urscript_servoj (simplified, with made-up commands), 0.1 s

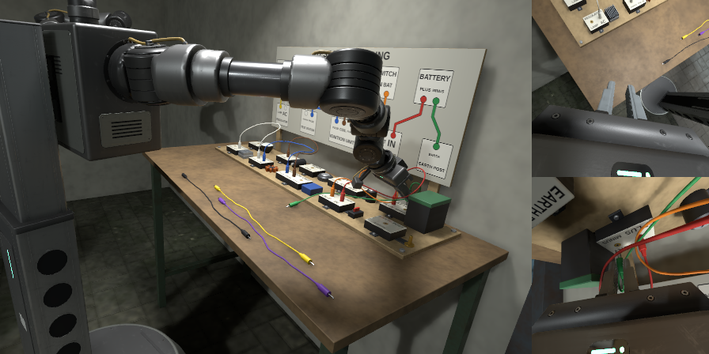R joints 99 67 -121 89 -37 -32 -45, 620 -620 84, 61 -37 -70, 52 85 0, 11. L joints 138 70 -121 120 -61 25 88, 466 348 274, 26 -46 -85, -87 -50 0, 21. Torso joints 737. Base. Camera -311 -886 415, 72 61 -33, 66 -75 6
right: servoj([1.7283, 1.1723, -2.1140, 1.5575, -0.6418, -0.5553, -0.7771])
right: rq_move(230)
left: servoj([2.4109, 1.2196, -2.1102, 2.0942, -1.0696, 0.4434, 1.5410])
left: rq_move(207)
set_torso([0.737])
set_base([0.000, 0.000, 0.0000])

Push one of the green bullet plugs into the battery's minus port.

right: servoj([1.7247, 1.1709, -2.1146, 1.5544, -0.6386, -0.5541, -0.7782])
right: rq_move(255)
left: servoj([2.4104, 1.2186, -2.1103, 2.0942, -1.0693, 0.4432, 1.5415])
